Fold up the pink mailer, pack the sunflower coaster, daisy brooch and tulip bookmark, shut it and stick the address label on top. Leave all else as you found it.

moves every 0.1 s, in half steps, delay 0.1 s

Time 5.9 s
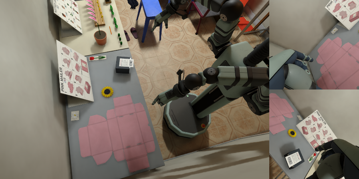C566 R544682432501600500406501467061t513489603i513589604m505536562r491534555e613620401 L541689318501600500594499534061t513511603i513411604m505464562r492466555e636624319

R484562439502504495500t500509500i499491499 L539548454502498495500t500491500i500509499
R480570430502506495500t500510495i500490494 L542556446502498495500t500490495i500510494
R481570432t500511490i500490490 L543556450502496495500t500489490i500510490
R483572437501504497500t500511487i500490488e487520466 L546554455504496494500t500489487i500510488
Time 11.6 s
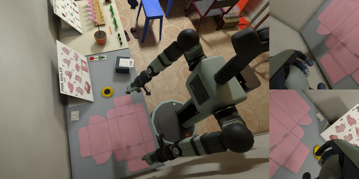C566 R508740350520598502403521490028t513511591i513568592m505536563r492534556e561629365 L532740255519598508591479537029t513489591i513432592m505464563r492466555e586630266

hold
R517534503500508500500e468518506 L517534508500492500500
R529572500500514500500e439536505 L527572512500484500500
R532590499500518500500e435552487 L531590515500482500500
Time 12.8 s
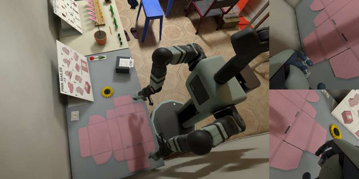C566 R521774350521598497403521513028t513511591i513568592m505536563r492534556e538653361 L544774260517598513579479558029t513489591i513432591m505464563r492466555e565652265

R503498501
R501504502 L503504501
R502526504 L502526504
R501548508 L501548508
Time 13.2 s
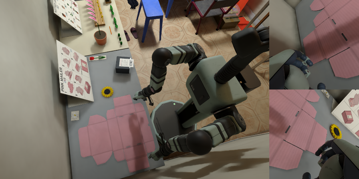C566 R521775350521598497403521513028t513511591i513568592m505536563r492534556e537654361 L544775260517598513579479558029t513489591i513432591m505464563r492466555e565652265

R502560510 L501560508500498500500
R504558509500498500500 L503560507
R505546506 L505548506
R503534503 L504534505
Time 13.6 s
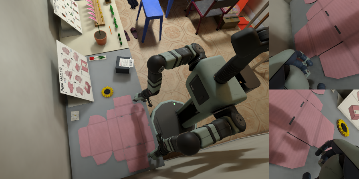C566 R522787352521598497403521512028t513511591i513568592m505536563r492534556e533665358 L545787262517598513578479559029t513489591i513432591m505464563r492466555e559664265

R503524501e490528502 L502522504
R503516501e489522509 L501516502
R501508502e493514508 L501508502
Re497508503 L503506503
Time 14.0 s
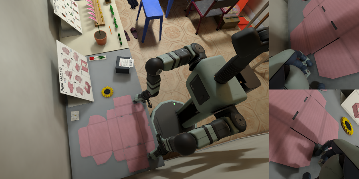C566 R522791352520598497403521512028t513511591i513567591m505536563r492534556e531671359 L544791262516598512578480559028t513489591i513434590m505464563r492466555e557670265

hold
hold
R505502491i499502502 L501502513i499498503
R506500484i499503502 L499498522i499497503
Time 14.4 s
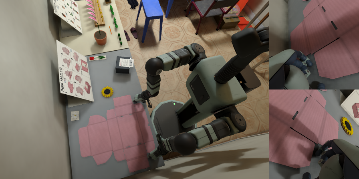C566 R521792352520598497403520512028t513511591i513566590m505536563r492534556e531672359 L544791262516598512578480559028t513489591i513434590m505464563r492466555e557670265

R506500480e502504495 L496498526
R507500482e495508504 L497500523
R507498486e493504510 L497498517
R505494487e494500511 L496494515
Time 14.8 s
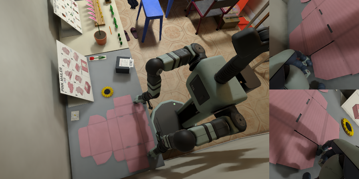C566 R522791350520598498403520513029t513511591i513570591m505536563r492534556e531672358 L544791265516598511578480559030t513489591i512430592m505464563r492466555e556669268

R502486486i500499501e498490510 L496486515
R502478486i501497500e502482505 L498478514i501504500
R507472486i501494500 L498472516i501506499
R511470484i501492499 L500470520i501508499
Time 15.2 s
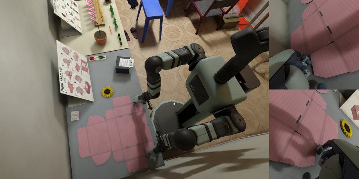C566 R522788348521598498403521513032t513511591i512574593m505536563r492534556e531670360 L543788266517598512577480560032t513489591i512426593m505464563r492466555e557667269

R511472480i502490499 L499472522i502509498
R508478483i502489498 L498478521i502511498
R502492505i502488498 L504492498i502512498
R497508528i502488497 L510510474i502511498
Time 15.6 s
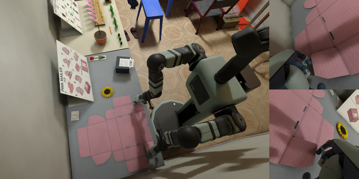C566 R522783347520598498403520513030t513511591i512572592m505536563r492534556e532665360 L543782267516598512578480560030t513489591i512429592m505464563r492466555e558661271

R494530531 L511530471i502508498
R497542517i500502500 L506542484i500498500
R502534495i499505502 L499532507i499495501
R508514479 L495514524
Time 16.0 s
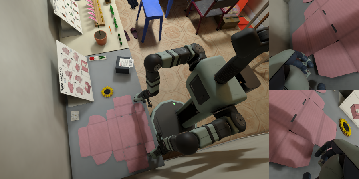C566 R521789351521598497403521512026t513511591i514563590m505536563r492534556e529669363 L544789263517598513578479559026t513489591i514437590m505464563r492466555e558666266

R511494475 L495494528501500502500
R511480475496500500500i500501500 L497480528505502502500i500499500
R511468471488496499500 L496468530510506502500
R511464466485490496500i501495499 L493464534515510504500i501505500
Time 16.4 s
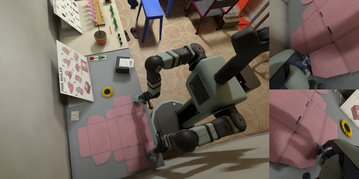C566 R523788348521598496403521513031t513511591i512573592m505536563r492534556e530670361 L544787266516598513578479559031t513489591i512427591m505464563r492466555e557667268

R511464460480482496500i502492499 L489464540518516505500i501507500
R514468452478478495500i502491499e502468525 L488468547520520506500i501508500
R519478444478474495500i502492501e502478519 L488478556522526505500i501508501
R521490445480474494500i501493503e496494520 L490490557521528504500
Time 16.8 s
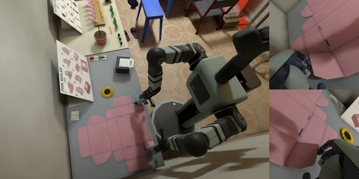C566 R523778343521597487402522501029t513511591i513569588m505536563r492534556e531661366 L542778272512597522584479550029t513489591i513431588m505464563r492466555e562658263

R513500466489482494500e492504517 L495500533513518501500i501504503
R504494489495492498500e496496511 Li500502501
Ri500500501 Li500500501
Ri500501501 Li500499500
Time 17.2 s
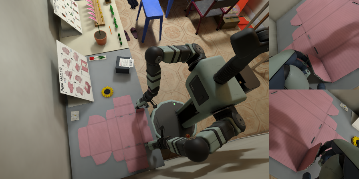C566 R526778336526595482404524489026t513511591i514563592m505536563r492534556e530660368 L540778278514595529589476539027t513489591i514436592m505464563r492466555e564658260

Ri499502500 Li500498500
Ri499502500 Li500498500
Ri499502499 Li500498500
Ri500502500
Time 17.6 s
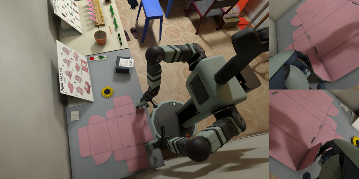C566 R526778336526595482404524489027t513511591i513566592m505536563r492534556e530660369 L541778278514595529589475538028t513489591i513434592m505464563r492466555e564658260

R506500489494492501500i500502499 L500500515504508505500i500498499
R511504471486480502500 L495502533510520509500
R510512465484476503500 L493512538513526510500
R509520467486476504500 L492520536511524510500
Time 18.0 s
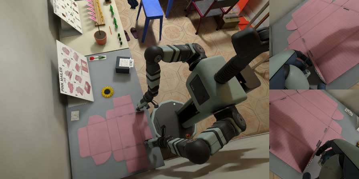C566 R527779332527594478405523479028t513511591i513568591m505536563r492534556e529662370 L540778282513594532593477529029t513489591i513432591m505464563r492466555e564659258

R509528472491480504500 L494528531506520508500
R507534477495484504500 L494532525501516506500
R506536484499488503500 L497536519500512504500
R506538489499492503500 L499538513
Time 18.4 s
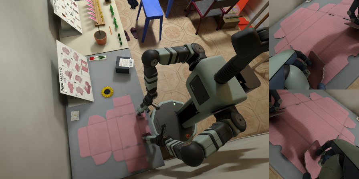C566 R529785326528593477408518465028t513511591i513568591m505536563r492534556e527669370 L538785288512593533597482515028t513489591i513432591m505464563r492466555e562668256

R504530494 L501530508500504500500i499499501
R502516499i500501501 L502516504
Ri499502502
L503504501
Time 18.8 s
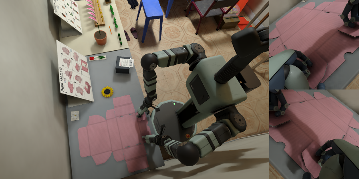C566 R529789325527594477409517462028t513511591i513566590m505536563r492534556e526675368 L538789289512593533598483512028t513489591i513433591m505464563r492466555e560674256

hold
Ri499503503
hold
Li499498502
R504478500i499504503 L503476503
R505442498i499505503 L502440505i499497502
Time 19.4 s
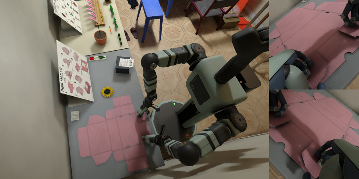C566 R529789325526594477409516462028t513511591i513566591m505536563r492534556e526675368 L537789289512594533598483512028t513489591i513433591m505464563r492466555e560674256

R503416503504504498500i499503501 L503414501497496497500
R502408514508508499500i500500499 L509408490494490496500i499500500
R498424529510516498500i501498498 L512424473490484493500i500501499
R493448543514522498500i501497498 L514450459488478492500
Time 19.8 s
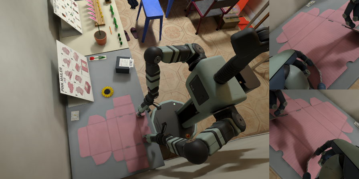C566 R529774326527594479408519465030t513511591i512571593m505536563r492534556e530659370 L538774289513594532597481516029t513489591i513431593m505464563r492466555e565658258

R488474551516526497500 L513474450487474490500
R489492553516528497500 L515492450487474490500i500501500
R491500548513524499500 L515500456490476491500
R493502538511520500500 L512502464490480493500
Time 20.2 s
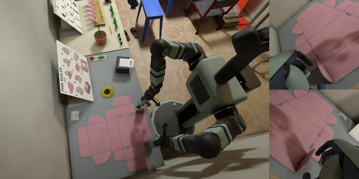C566 R526768336525595484404523485029t513511591i513568591m505536563r492534556e535650370 L541767279514596526591477535029t513489591i513432592m505464563r492466555e569648263

R496500526506512499500 L508500479494488496500
R500500511
hold
L503500501
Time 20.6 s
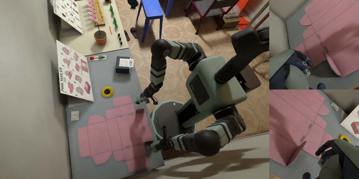C566 R525768342524596487403524495029t513511591i513568591m505536563r492534556e536649370 L542767273515596523586476544028t513489591i513432592m505464563r492466555e569647264

hold
hold
R459498507510502502500 L467498475490498498500
R417498515520504504500 L431498450482498495500
R395504514520504504500 L413504442482496495500
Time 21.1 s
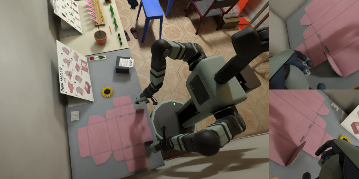C566 R522768342524597489403523496029t513511591i513568591m505536563r492534556e536650369 L540768271515597521586477545028t513489591i513433592m505464563r492466555e568647265

R396512507514504502500 L411512448485494496500
R401520498508506503500 L412520454490492498500
R403528493503508503500 L411528463496492500500
R405532488501510502500 L411532467499492503500
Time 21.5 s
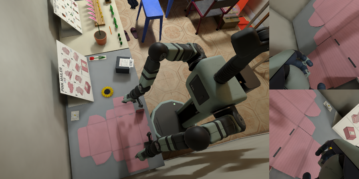C566 R502770344522598499402522502029t513511591i513568591m505536563r492534556e533655368 L523770260518598511584478550028t513489591i513433592m505464563r492466555e563653269

R407534487500510500500 L410534470501490502500
R407540487500510500500 L412538469500490500500
R414544488499508503500 L419544471500492500500
R444550492499506503500 L445550481499494503500
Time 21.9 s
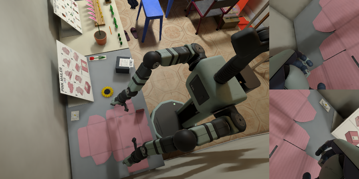C566 R479779340522598498403522510029t513511591i513568591m505536563r492534556e528670366 L502779251518598512580478557028t513489591i513433592m505464563r492466555e556669269

R476552495 L475552494
R495542498 L496542500
R501526497 L502528504
R505512491 L499512512
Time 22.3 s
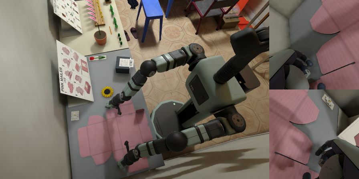C566 R471789339522598498403522512029t513511591i513568591m505536563r492534556e526684364 L494789249517598513578479559028t513489591i513433592m505464563r492466555e553684269

R508504483 L496502520
R509500481 L497500523
R507498482 L498500521
R506496484 L499496518
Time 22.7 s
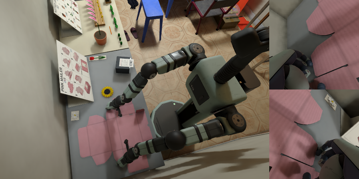C566 R471791337521598498403521513029t513511591i513568591m505536563r492534556e527687362 L493791251517598512578480559029t513489591i513432592m505464563r492466555e553686271

R507492486 L498492516i501502499
R507484486i501495500 L498484516i501504499
R507476486 L498476516i501506499
R508470483i501492499 L498470521i502508499
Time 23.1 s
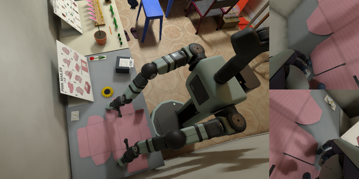C566 R471790336521598498403521514031t513511591i512573592m505536563r492534556e527686361 L493790252517598512577480560031t513489591i512427592m505464563r492466555e553684271

R509470481 L497470523i502509498
R510472478i502490498 L496472526i502510498
R509478481i502490498 L497480523i502510498
R504494505i502489498 L504496500i502510499
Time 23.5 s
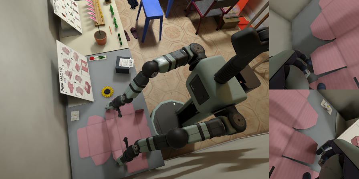C566 R471784334520598498403520514031t513511591i512572592m505536563r492534556e528681361 L492783253516598511577481560030t513489591i512429591m505464563r492466555e553679272

R500512529 L511512475
R494532536i500498500 L511530466i500502500
R497542519i499504501 L506540484i499496501
R503532497i499506502 L501532508i499495501
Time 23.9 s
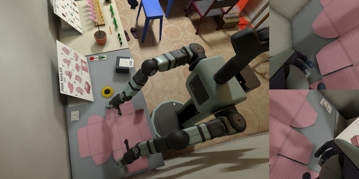C566 R471786337521598497403521512026t513511591i514562590m505536563r492534556e527681363 L493785250516598512578479559026t513489591i514438590m505464563r492466555e553681270

R507512482i499504501 L499514522i499496501
R508502483 L500502520
hold
hold
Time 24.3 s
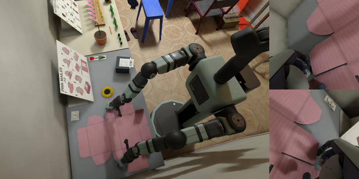C566 R471790336521598498403521513029t513511591i513569592m505536563r492534556e527686362 L493790251517598512578480559029t513489591i513431591m505464563r492466555e553685271

hold
R506488489497498499500 L497488512503502501500
R509476481496498500500 L496476521504502500500
R511466475490494498500 L497466528510506502500
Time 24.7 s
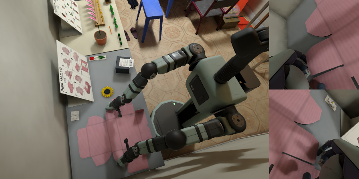C566 R471791336521598497403521513029t513511591i513569592m505536563r492534556e527686361 L493790252516598512578479559029t513489591i513431591m505464563r492466555e553684271

R511462471486490498500i501496499 L499464531514510502500i501503500
R513464466483484497500 L496466535517516503500
R515468460482480495500i501495500 L495470537518520505500
R512472464481478497500 L494472536517522508500
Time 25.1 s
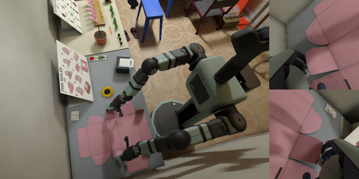C566 R473783330522597490403523505029t513511591i513568591m505536563r492534556e527679364 L491782258515597520581477553029t513489591i513432591m505464562r492466555e554678269

R514476463479476498500 L495476542517524508500
R516488462480474500500 L494486544517526510500i500501500
R513500461481474502500 L493498543516528511500
R512514462484474503500i500501500 L493514538513526510500
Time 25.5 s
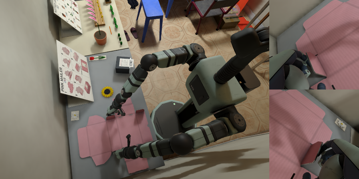C566 R476778322526595481404524486027t513511591i513566591m505536563r492534556e526675368 L489778266513595530591476535028t513489591i513433591m505464562r492466555e556675265

R509522467486476504500 L493522534510522509500
R510530474493482503500i500502500 L495530528505518506500i500499500
R509534481497486503500 L497534523501514506500
R507536486499490503500 L499536518500510504500
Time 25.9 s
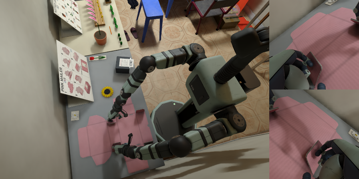C566 R477782315528593476407520469028t513511591i513566591m505536563r492534556e525682368 L488781273513593534596480519027t513489591i513434591m505464562r492466555e555681264

R505536491499494503500i500502500 L500536511499506503500
R503526497 L501524506i500498501
R503512501 L501512502
Ri499502501 L503502501500500500500
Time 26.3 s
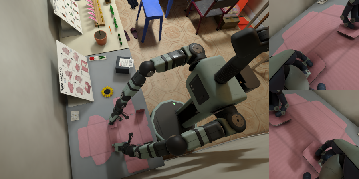C566 R478790312527593477409518463028t513511591i514567590m505536563r492534556e525689366 L487789276513594533598482513028t513489591i513433591m505464562r492466555e554689266

Li499498501
R501502502
Ri499502502
Li499498501
R503496503 L503496501
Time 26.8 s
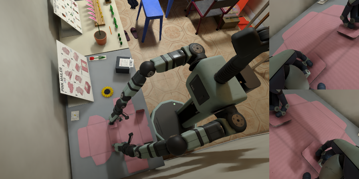C566 R478790312527594477409517462028t513511591i513567591m505536563r492534556e525690366 L487789276512594533598483512028t513489591i513433591m505464562r492466555e554689266

R503462501 L502462504
R502424499502502499500i499503501 L502422504499498498500i499498500
R500402511506506499500 L506402493497494497500
R501406528508512499500i500499499 L514406476493488494500i500501500
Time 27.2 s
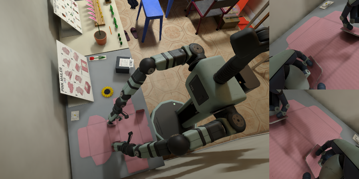C566 R478782311527594478409518463029t513511591i513569592m505536563r492534556e525682367 L486782276513594533598482513029t513489591i513431592m505464562r492466555e555681266

R493434553509518496500 L519434450492482493500i500501500
R485468575509522496500 L523466428492478493500
R483492575509520496500 L522492427494480492500
R487500563507516497500 L517502440497484493500
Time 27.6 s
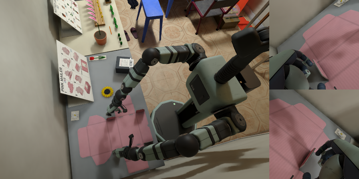C566 R476768324526595481405522478029t513511591i513568591m505536563r492534556e527668371 L491768264513595530594478528029t513489591i513432592m505464562r492466555e558667264

R494500536504510498500 L511502466
R501498513
L504496500498500501500
hold
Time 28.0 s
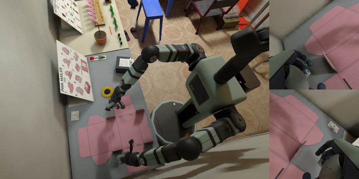C566 R474768330526595481404523484029t513511591i513568591m505536563r492534556e526666374 L492768258514594530591476533029t513489591i513432592m505464562r492466555e560667261

R503506501 L501506502
R504544498502504499500 L501544502499496498500
R507584492502506499500 L503582503499494498500
R512596484495502498500 L506596513505498502500
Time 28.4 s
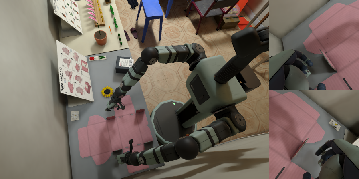C566 R475775330526595482404524486029t513511591i513568591m505536563r492534556e526669373 L493774258514595529591476535029t513489591i513432592m505464562r492466555e559670261

R518584481488494499500 L508584523511506506500
R524556485489492500500 L514556527509508505500
R528528490495492502500 L518528525502508505500
R526508490 L519510522
